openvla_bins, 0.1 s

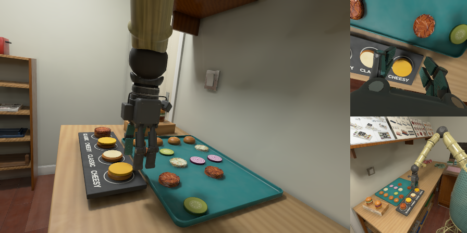R -91 97 468, -14 97 20, 47 25 -85, 71. Base. Camera 285, 14 -97 -21

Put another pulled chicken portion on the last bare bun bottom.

144 130 133 128 128 128 161 128 128 128
